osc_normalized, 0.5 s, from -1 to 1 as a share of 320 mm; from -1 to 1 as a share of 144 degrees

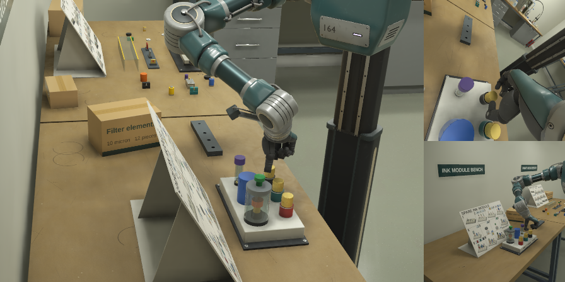R 314 -33 88, 0 0 -100, -91 -41 0, 18, tips 17 24 107, 17 70 108, 6 43 75, -9 40 66, -21 39 60. Base. Camera 1503 671 803, -72 -54 -43, -61 79 5

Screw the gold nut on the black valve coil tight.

[-0.001, 0.001, -0.050, 0.000, 0.000, 0.000, 0.62, 0.000, 0.000, 0.000, 0.000, 0.000, 0.000, 0.000, 0.000, 0.000, 0.000, 0.000, 0.000, 0.000, 0.000, 0.000, 0.000, 0.000, 0.000]
